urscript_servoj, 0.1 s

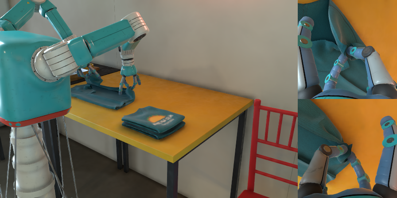R joints 107 32 -109 81 -70 60 -34, 523 -87 52, 8 0 -100, 12 -99 1, 2, tips 0 -9 122, 75 0 122, 0 6 120, -75 0 122. L joints 123 48 -126 124 -109 46 118, 454 169 79, 41 1 -91, 89 21 40, 0, tips 0 8 122, 76 0 121, 0 -6 120, -75 0 122. Torso joints 373. Base. Camera -440 -1147 534, 67 65 -36, 69 -72 -1
servoj([1.8607, 0.5565, -1.8957, 1.4201, -1.2264, 1.0478, -0.5905]) # right
rq_move(251) # right
set_thumb([0.000, -0.009, 0.122]) # right
set_index([0.075, 0.000, 0.122]) # right
set_middle([0.000, 0.006, 0.120]) # right
set_ring([-0.075, 0.000, 0.122]) # right
servoj([2.1417, 0.8320, -2.1977, 2.1569, -1.9048, 0.7960, 2.0562]) # left
rq_move(255) # left
set_thumb([0.000, 0.008, 0.122]) # left
set_index([0.076, 0.000, 0.121]) # left
set_middle([0.000, -0.006, 0.120]) # left
set_ring([-0.075, 0.000, 0.122]) # left
set_torso([0.373])
set_base([0.000, 0.000, 0.0000])

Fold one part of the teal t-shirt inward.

servoj([1.8689, 0.5679, -1.9052, 1.4611, -1.2434, 1.0259, -0.5591]) # right
rq_move(255) # right
set_thumb([0.000, -0.003, 0.119]) # right
set_index([0.076, 0.000, 0.122]) # right
set_middle([0.000, -0.001, 0.116]) # right
set_ring([-0.076, 0.000, 0.121]) # right
servoj([2.1276, 0.8257, -2.1883, 2.2362, -2.0418, 0.8512, 2.1976]) # left
set_thumb([0.000, 0.003, 0.118]) # left
set_middle([0.000, 0.002, 0.116]) # left
set_ring([-0.076, 0.000, 0.121]) # left
